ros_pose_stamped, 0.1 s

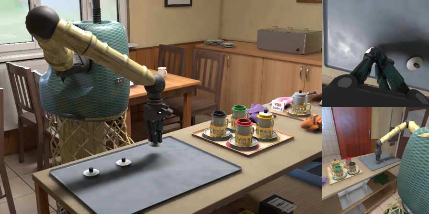R 603 -180 78, 0 0 -100, -18 -98 0, 10. Base. Camera 1635 -1311 669, -63 72 -29, 75 66 -1
pose: {position: {x: 0.6030, y: -0.1802, z: 0.0780}, orientation: {x: 0.996, y: -0.088, z: 0.000, w: 0.000}}
gripper: {position: 0.0103}
base: {forward: 0.0000, left: 0.0000, turn_left: 0.000}

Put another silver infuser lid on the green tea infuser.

pose: {position: {x: 0.6116, y: -0.1369, z: 0.1177}, orientation: {x: 0.996, y: -0.088, z: -0.001, w: 0.002}}
gripper: {position: 0.0000}
